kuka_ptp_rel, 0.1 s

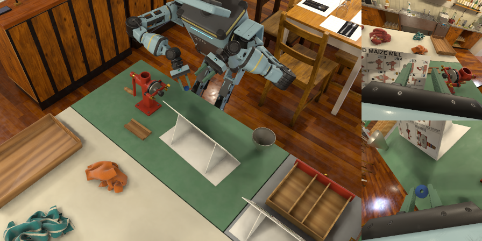R joints 115 20 -99 119 -123 43 60, 411 108 106, 20 69 -70, 82 -50 -26, 31. L joints 108 73 -48 136 -120 72 53, 507 286 366, 90 -17 -40, -19 -98 1, 50. Torso joints 400. Base. Camera 1479 1058 1501, -47 -44 -76, -68 73 0

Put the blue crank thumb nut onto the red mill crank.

R: PTP_REL {A1 -1.03, A2 4.44, A3 1.92, A4 2.52, A5 0.43, A6 0.40, A7 4.52}
R: GRIP(0.0)
L: PTP_REL {A1 0.07, A2 0.01, A3 0.05, A4 -0.02, A5 0.08, A6 0.03, A7 -0.04}
